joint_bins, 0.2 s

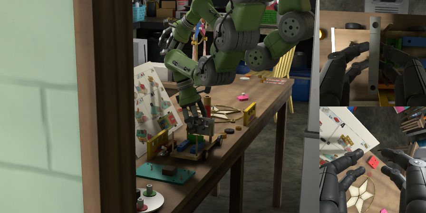R joints 16 -20 56 92 30 -99 60, 574 -341 325, 68 -19 -71, 45 -65 61, 29, tips 18 -23 147, 18 22 146, -18 23 147, -18 -23 146. L joints -44 29 1 62 143 137 85, 353 -147 82, -36 2 -93, -1 100 2, 6, tips 18 12 146, 18 -11 146, -18 -12 146, -18 11 146. Torso joints 834. Base. Camera -278 1572 677, 40 -87 -27, -91 -42 -1

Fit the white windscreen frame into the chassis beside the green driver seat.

128 128 128 128 128 128 128 59 128 128 128 128 128 128 128 128 128 128 128 128 128 133 121 119 139 111 137 0 128 128 128 128 128 128 128 128 128 128 128 128 128 128 128 128
